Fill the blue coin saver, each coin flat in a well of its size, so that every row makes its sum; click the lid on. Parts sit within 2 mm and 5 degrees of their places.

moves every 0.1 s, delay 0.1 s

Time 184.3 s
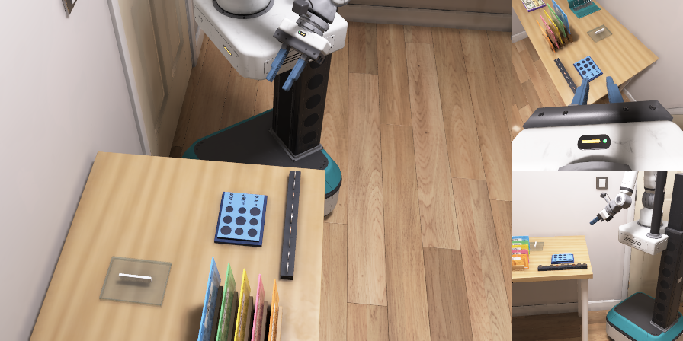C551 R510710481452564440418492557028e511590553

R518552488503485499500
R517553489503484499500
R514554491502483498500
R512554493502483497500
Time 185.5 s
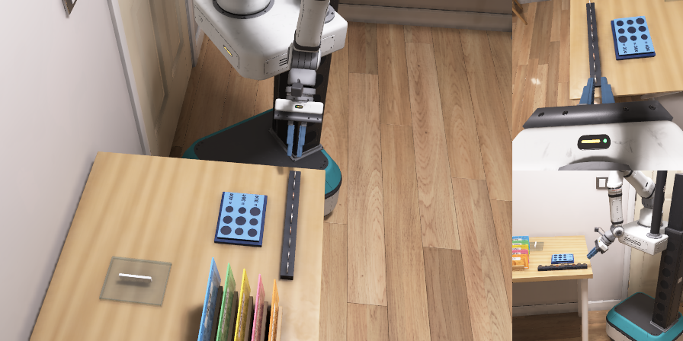C551 R521756472492570429401499510012e528623511

hold
hold
R501504497499500500500
R501510494
R502518491
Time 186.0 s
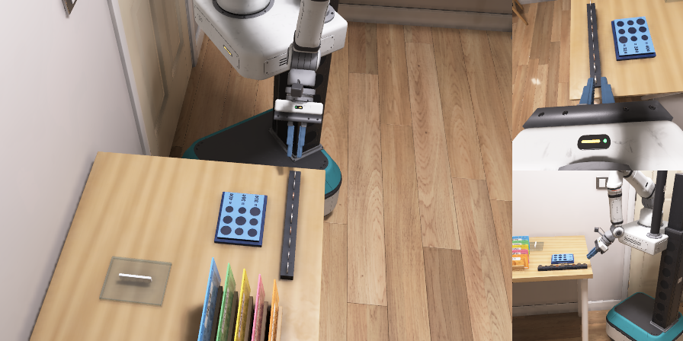C551 R521757472492569428401499510012e528624511

R502521490499499500500
R501519493
R500514495
R500507498
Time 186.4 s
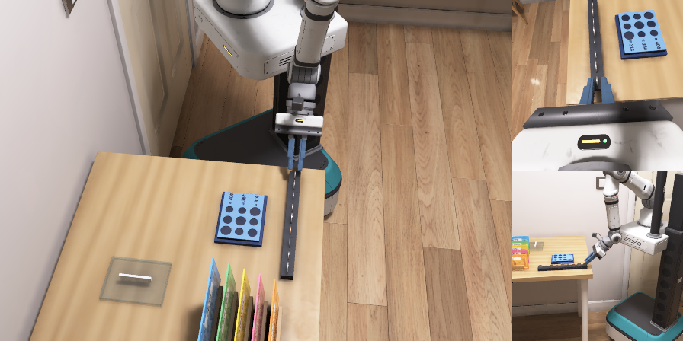C551 R522765468493568427400499509012e529632505

hold
hold
hold
R501500500500500500496
R501500500500500500488
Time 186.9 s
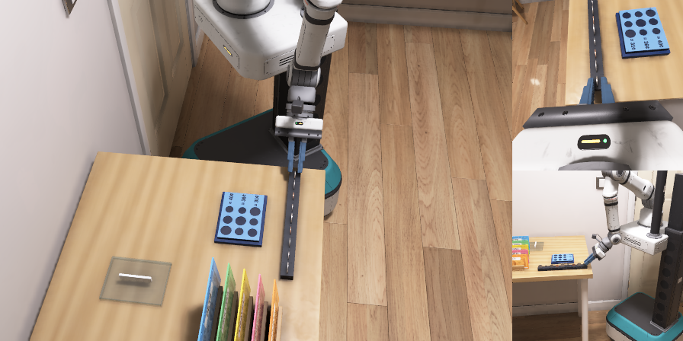C551 R522766468493568427400499509012e530634504

hold
hold
hold
R500498500
R500492500501500501500
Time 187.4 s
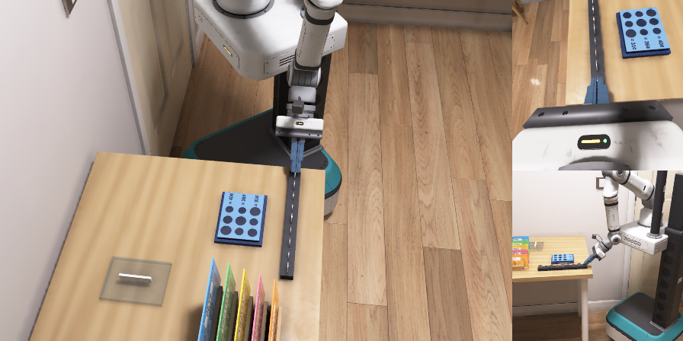C551 R522766468493568427400499509001e530634504

R498486498502499503500
R492484493505498507500
R485487487508497512500
R480492482510496515500
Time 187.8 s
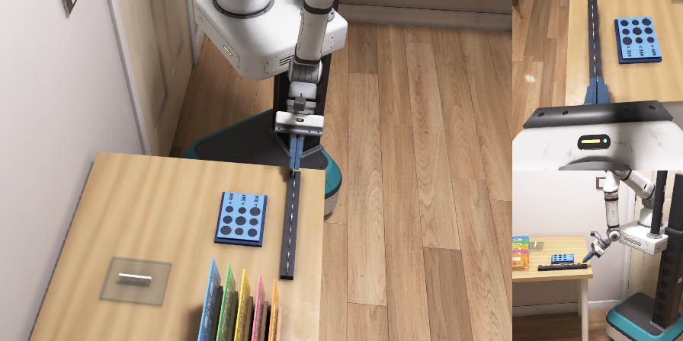C551 R520761466489571430401492508001e527628507

R478497481511496515500
R477499480511496515500
R477499480510496515500
R477499480510496515500
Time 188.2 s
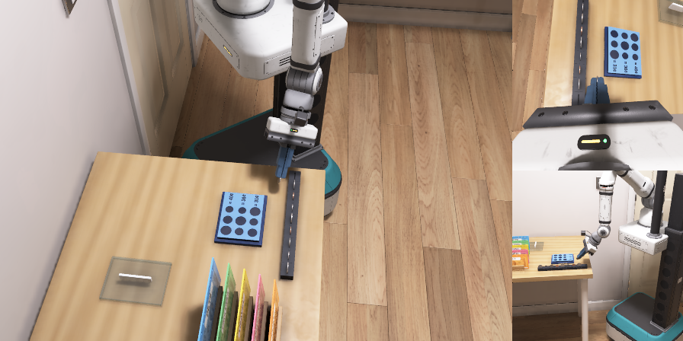C551 R511760458477577440404471500001e520624507

R477500480510496515500
R477500480510496516500
R477500480510495516500
R477499480511495516500
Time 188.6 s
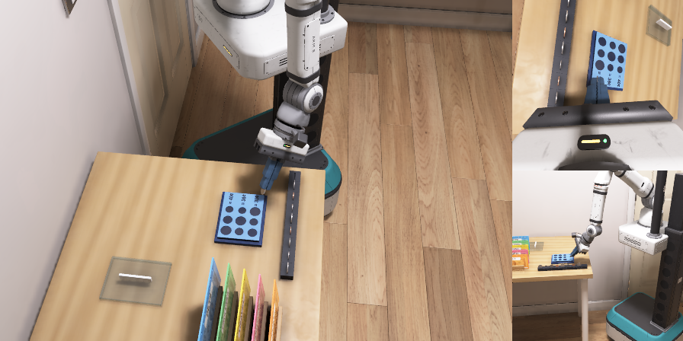C551 R502759450463578450413452490001e516625505

R477499480511496515500
R477499480510496515500
R477500480510495516500
R476502481510495516500
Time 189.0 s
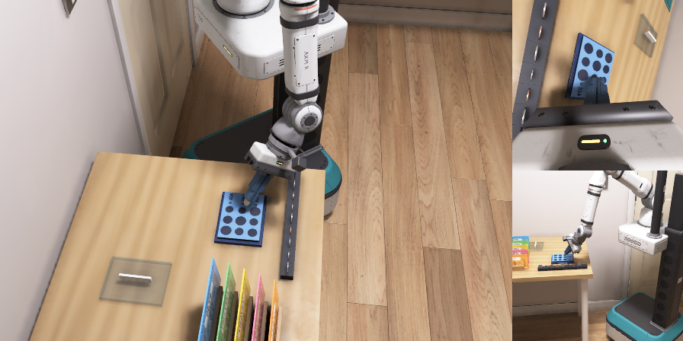C551 R492759442449575458425437477001e513629501

R477505482509496514500
R481508486506498509500
R487510491503499505500
R494507496
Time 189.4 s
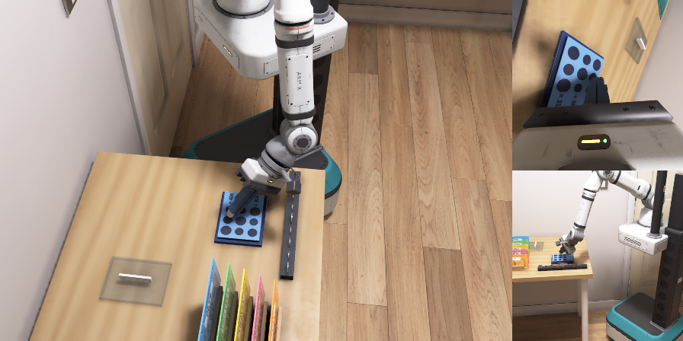C551 R484761436439571464438429467001e511636496

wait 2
R500500500
hold
R500501500
R499502500
